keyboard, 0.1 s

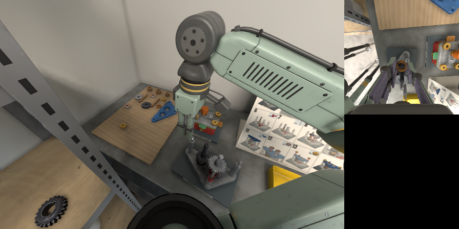R 49 302 252, 0 100 1, 54 -1 84, 24. Base. Head 3 44. Camera 492, 0 69 72, 100 0 0

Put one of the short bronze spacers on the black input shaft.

> d14 s8 e1 x8
